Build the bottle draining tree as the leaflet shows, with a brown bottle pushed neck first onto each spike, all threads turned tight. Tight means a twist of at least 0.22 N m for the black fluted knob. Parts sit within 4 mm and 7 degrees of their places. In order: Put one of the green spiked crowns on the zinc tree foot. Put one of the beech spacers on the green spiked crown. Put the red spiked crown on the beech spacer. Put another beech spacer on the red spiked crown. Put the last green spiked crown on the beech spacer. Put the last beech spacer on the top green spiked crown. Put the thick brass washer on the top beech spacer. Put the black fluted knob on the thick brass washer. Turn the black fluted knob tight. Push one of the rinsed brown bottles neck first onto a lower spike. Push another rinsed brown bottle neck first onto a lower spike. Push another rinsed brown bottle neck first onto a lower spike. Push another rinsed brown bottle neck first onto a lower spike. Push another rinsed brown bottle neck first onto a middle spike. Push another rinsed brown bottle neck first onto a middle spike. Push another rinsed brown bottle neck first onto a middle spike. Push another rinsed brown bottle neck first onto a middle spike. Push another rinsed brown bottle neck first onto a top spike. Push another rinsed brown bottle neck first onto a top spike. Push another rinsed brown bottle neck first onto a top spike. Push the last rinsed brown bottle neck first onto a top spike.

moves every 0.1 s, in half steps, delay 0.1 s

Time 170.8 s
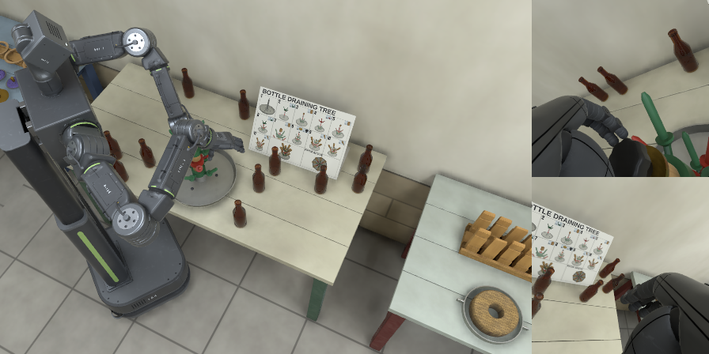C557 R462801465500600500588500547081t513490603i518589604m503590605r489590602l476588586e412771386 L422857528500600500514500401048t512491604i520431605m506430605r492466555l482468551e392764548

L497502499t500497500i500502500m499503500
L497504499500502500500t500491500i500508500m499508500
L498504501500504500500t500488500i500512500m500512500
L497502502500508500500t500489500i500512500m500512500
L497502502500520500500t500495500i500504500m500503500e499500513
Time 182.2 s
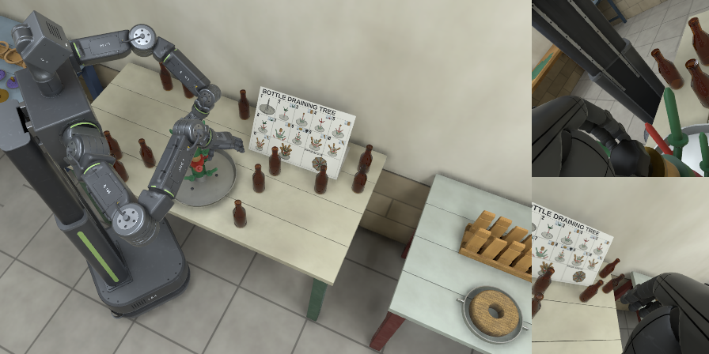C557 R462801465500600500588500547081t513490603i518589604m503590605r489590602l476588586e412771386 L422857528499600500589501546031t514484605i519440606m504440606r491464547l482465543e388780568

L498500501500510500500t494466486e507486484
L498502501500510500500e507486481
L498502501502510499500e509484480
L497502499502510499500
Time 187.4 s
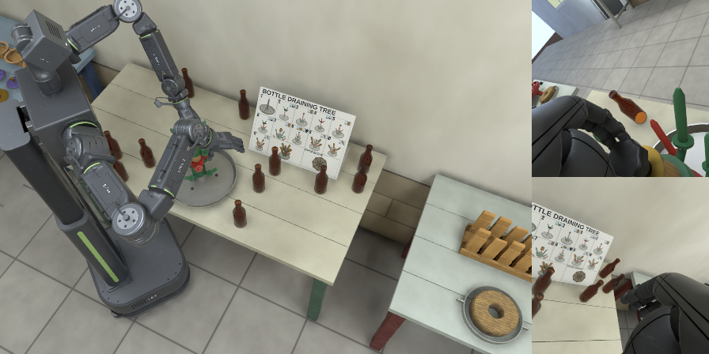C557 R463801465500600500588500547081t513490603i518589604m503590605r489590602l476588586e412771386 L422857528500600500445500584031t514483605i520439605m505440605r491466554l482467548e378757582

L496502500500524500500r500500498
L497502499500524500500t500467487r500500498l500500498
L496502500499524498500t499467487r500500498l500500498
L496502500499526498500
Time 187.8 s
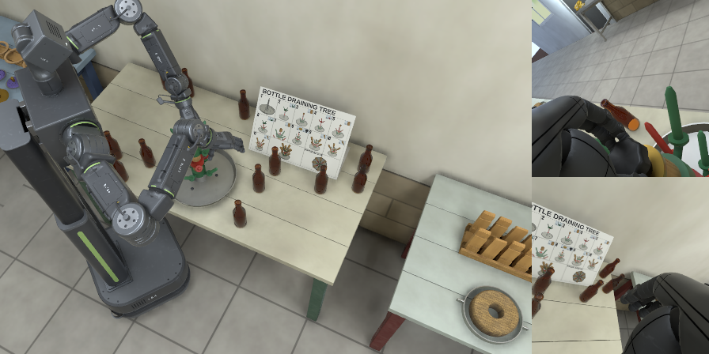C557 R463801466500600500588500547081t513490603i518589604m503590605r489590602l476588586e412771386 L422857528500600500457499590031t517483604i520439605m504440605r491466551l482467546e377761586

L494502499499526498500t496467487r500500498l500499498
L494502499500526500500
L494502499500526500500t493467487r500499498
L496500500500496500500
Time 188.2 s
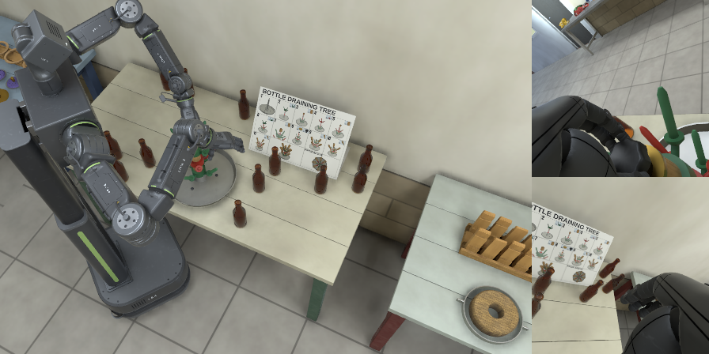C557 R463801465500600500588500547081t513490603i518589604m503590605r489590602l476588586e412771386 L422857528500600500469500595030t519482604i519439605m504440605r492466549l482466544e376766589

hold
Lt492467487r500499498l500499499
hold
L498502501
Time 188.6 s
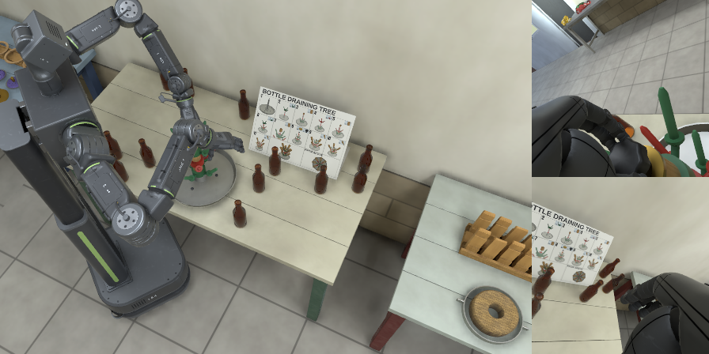C557 R462801465500600500588500547081t513490603i518589604m503590605r489590602l476588586e412771386 L422857528500600500466500594031t516483604i519439605m504440605r492465548l482466543e376765589

L498502501500504500500t493467487i499518495
L498502501500508500500
L498502501500514500500
L498502501499518498500t491467487
L498502501499520498500
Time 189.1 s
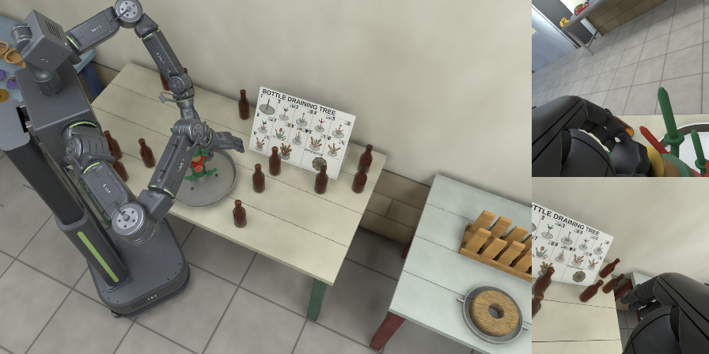C557 R462801465500600500588500547081t513490603i518589604m503590605r489590602l476588586e412771386 L422857528500600500468500595030t516483604i520439605m504440605r492464547l482465543e376766589

L498502501500520500500
L498502501500520500500
L497502499500516500500t489467486
L498502501500496500500
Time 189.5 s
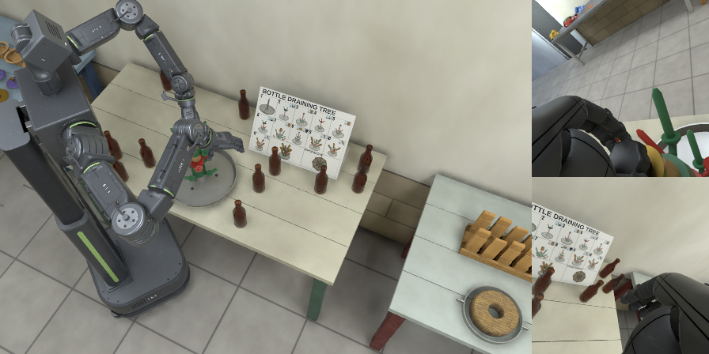C557 R462801465500600500588500547081t513490603i518589604m503590605r489590602l476588586e412771386 L422857528500600500478500597030t517483604i521439605m504440605r492464547l482465543e375769590

hold
hold
hold
hold
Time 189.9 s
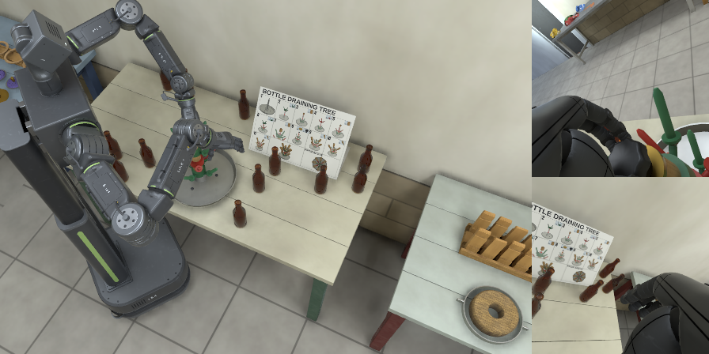C557 R462801465500600500588500547081t513490603i518589604m503590605r489590602l476588586e412771386 L422857528500600500475500597030t513483604i521439605m504440605r492464547l482465543e375769590

L498500501t495483495i499509498m501509497
Lt501500500i500501500m500501500
L497498499t500501500i500499500m500499500
L496494500t500501500i500498500m500498500
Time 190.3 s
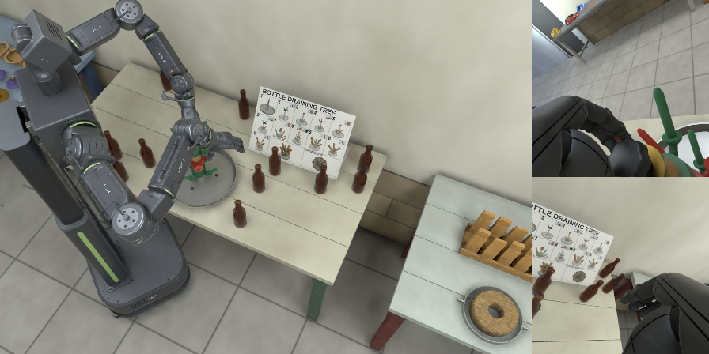C557 R463801465500600500588500547081t513490603i518589604m503590605r489590602l476588586e412771386 L422857528500600500475500597033t514484604i521438606m504439606r492464547l482465543e375769590

L496484500t499501500i500498500m500498500
L496470500t500502500i500498500m500497500
L497452499t500508500i500493500m500493500r500500502l500500502
L498436501t499511500i499488500m501488500r500501503l500501503
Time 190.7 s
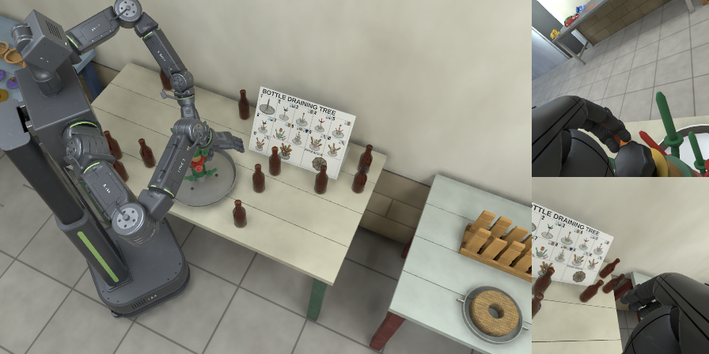C557 R462801465500600500588500547081t513490603i518589604m503590605r489590602l476588586e412771386 L422854528500600500476500597038t514486604i521436606m504436606r492464547l482465543e375767590

L497428499t499515500i499484500m501484500r500502506l501502505
L498428501t499516499i499482499m501482499
L497444499t500515498m501484499r500500503l500500503
L498462501i500492499r500500502l500500501
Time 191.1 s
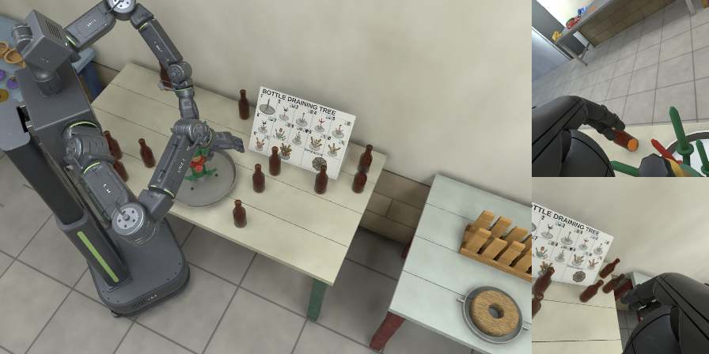C557 R462801465500600500588500547081t513490603i518589604m503590605r489590602l476588586e412771386 L422842528500600500476500597073t513503604i520417605m505418606r492466553l482467548e372759591

L497480499i500496499r500500502l500500502
Lt500502500
hold
Lr500500501
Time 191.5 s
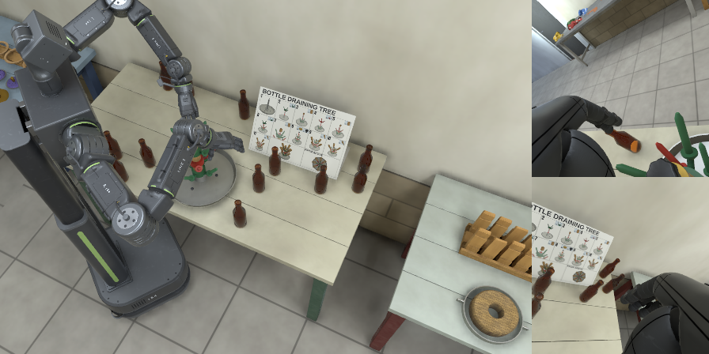C557 R462801465500600500588500547081t513490603i518589604m503590605r489590602l476588586e412771386 L422839528500600500476500597081t513511603i520412605m505410605r492466555l482467550e371756591

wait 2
L497500499499500498500
L498496489493500497500
L500490469483498496500
L503478448470498493500
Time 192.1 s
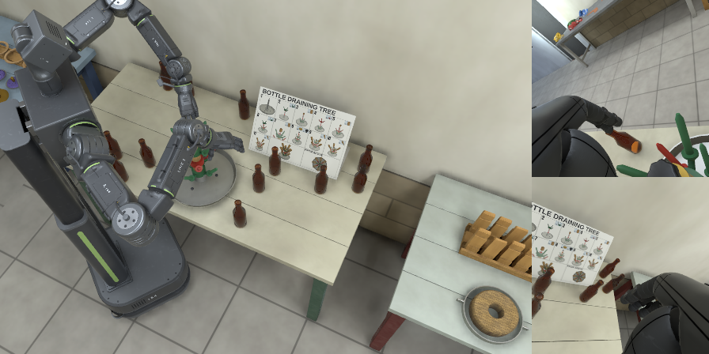C557 R462801465500600500588500547081t513490603i518589604m503590605r489590602l476588586e412771386 L422838527501600499476501597081t512511603i520412605m505410605r492466555l482467550e371756591

L509464428455496488500
L515444418443492484500
L525422419431484480500e477590538
L535400436423474475500e470604538
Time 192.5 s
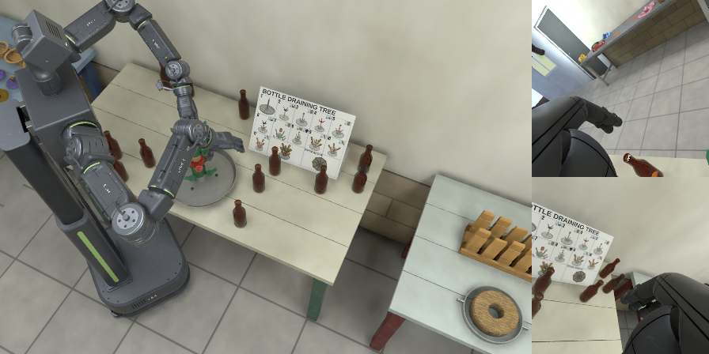C557 R462801465500600500588500547081t513490603i518589604m503590605r489590602l476588586e412771386 L424833516506597478475523594081t513511603i520412605m505410605r492466555l482467550e370764595

L548382468419464473500e452618544
L560374512418450471500e437636542
L567376566422438473500e420642538
L570392626427424477500e401642534
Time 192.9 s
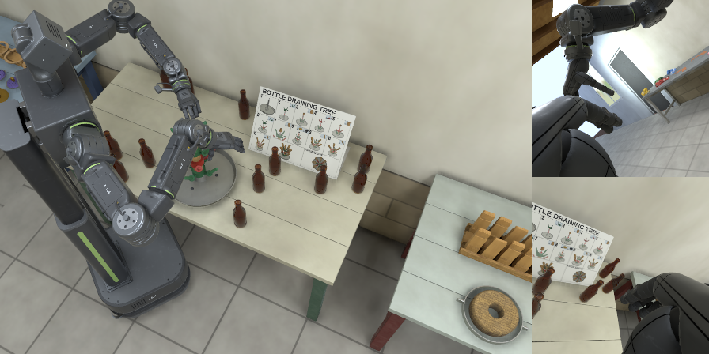C557 R462801465500600500588500547081t513490603i518589604m503590605r489590602l476588586e412771386 L432814507526578442467563570081t513511603i520412605m506410605r492466555l482467550e364781601

L561418681438414484500
L545452729451408493500
L517486761463406502500e355608513
L486518775475406513500e348590506
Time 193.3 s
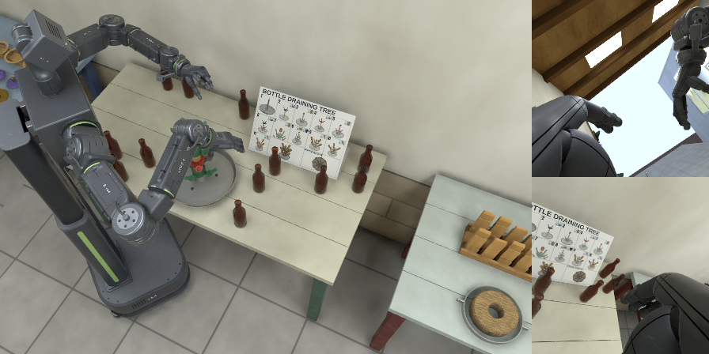C557 R462801465500600500588500547081t513490603i518589604m503590605r489590602l476588586e412771386 L444797531560551438453585524081t513511603i520412605m506410605r492466555l482467550e347801607

L453544775488410522500e344568499
L422560759500420531500e346544495
L397564735508430535500e352522494
L381560702514442541500e364500493
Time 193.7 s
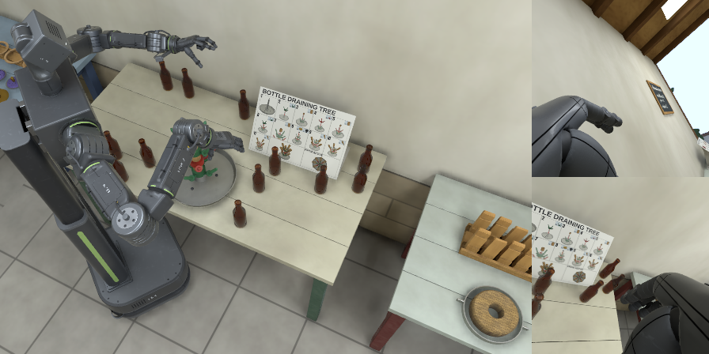C557 R462801466500600500588500547081t513490603i518589604m503590605r489590602l476588586e412771386 L440801577579553469442580488081t513511603i520412605m506410605r492466555l482467550e322813608

L378550666518454543500e378484494
L380540632522466543500e397470494
L388528601522476543500e412464496
L403518575522484538500e430460497
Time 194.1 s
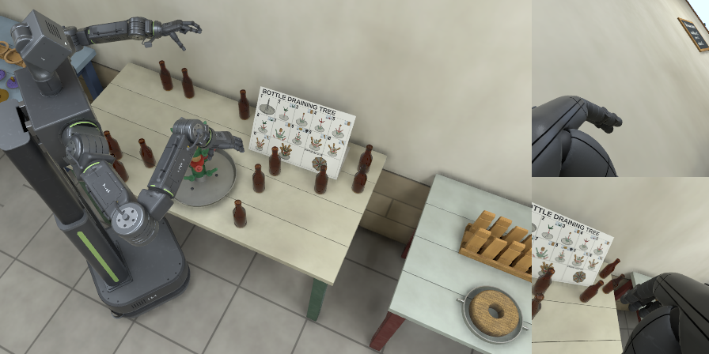C557 R462801466500600500588500547081t513490603i518589604m503590605r489590602l476588586e412771386 L420810608570571495430567476081t513511603i520412605m506410605r492466555l482467550e300811607

L420510553520492535500e445460499
L435506536515496528500e460464499
L450502522512498523500e469470500
L467502511508500516500e482478502
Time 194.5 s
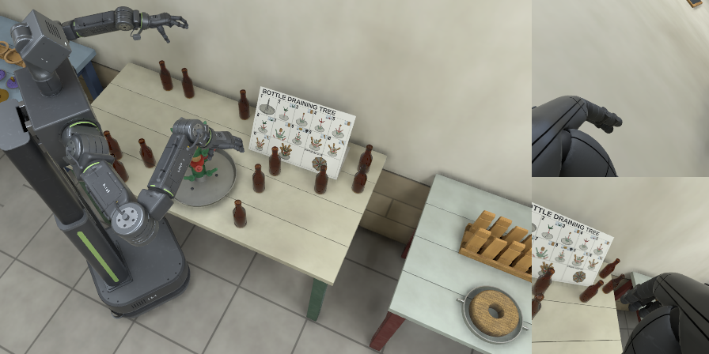C557 R462801466500600500588500547081t513490603i518589604m503590605r489590602l476588586e412771386 L406813619555583508420555478081t513511603i520412605m506410605r492466555l482467550e290805607

L482500504506500510500
hold
hold
hold
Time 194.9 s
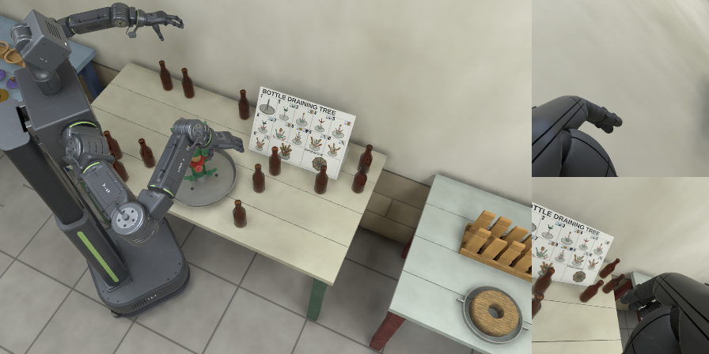C557 R462801466500600500588500547081t513490603i518589604m503590605r489590602l476588586e412771386 L402813620549586512416550480081t513511603i520412605m506410605r492466555l482467550e288803607

R501502497502500499500
R514502492509496492500
R526504489518490487500
R534506498527484483500
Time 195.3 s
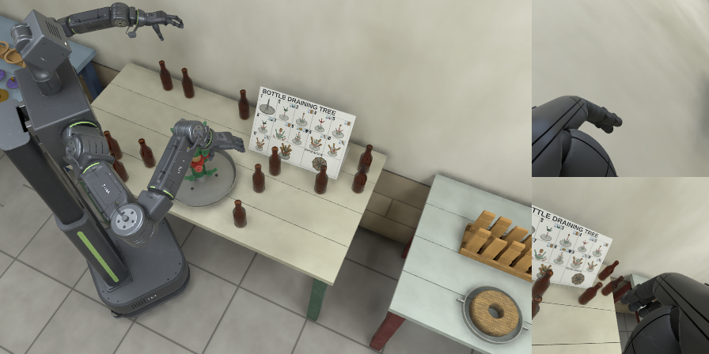C557 R464801465502600503587497548081t513490603i518589604m503590605r489590602l476588586e411772385 L402813620548587512416550480081t513511603i520412605m506410605r492466555l482467550e288802607

R534512517534480483500
R528518549546476487500
R521528579559474492500 L498502501
R509540608573472499500
